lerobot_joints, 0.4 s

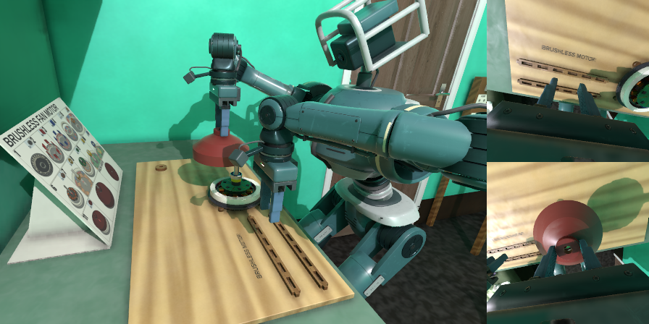R joints 114 22 -86 91 -67 102 -108, 425 -53 221, 0 -1 -100, 0 -100 1, 44. L joints 117 53 -106 119 -73 88 -117, 384 207 114, 0 0 -100, 0 -100 0, 40. Torso joints 267. Base. Camera 611 671 431, -31 -87 -38, -95 31 5
{"right_j1.pos": 113.9, "right_j2.pos": 21.8, "right_j3.pos": -86.4, "right_j4.pos": 91.3, "right_j5.pos": -67.5, "right_j6.pos": 101.7, "right_j7.pos": -107.6, "right_grip.pos": 40, "left_j1.pos": 117.1, "left_j2.pos": 53.3, "left_j3.pos": -105.9, "left_j4.pos": 118.9, "left_j5.pos": -73.1, "left_j6.pos": 87.7, "left_j7.pos": -117.0, "left_grip.pos": 36, "t1.pos": 266.5, "forward.pos": 0.0, "left.pos": 0.0, "turn_left.pos": 0.0}

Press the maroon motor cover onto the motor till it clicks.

{"right_j1.pos": 112.2, "right_j2.pos": 21.3, "right_j3.pos": -86.0, "right_j4.pos": 100.9, "right_j5.pos": -67.1, "right_j6.pos": 97.8, "right_j7.pos": -98.2, "right_grip.pos": 31, "left_j1.pos": 117.1, "left_j2.pos": 53.3, "left_j3.pos": -105.9, "left_j4.pos": 118.9, "left_j5.pos": -73.2, "left_j6.pos": 87.6, "left_j7.pos": -116.9, "left_grip.pos": 36, "t1.pos": 266.5, "forward.pos": -0.1, "left.pos": -0.1, "turn_left.pos": 0.0}
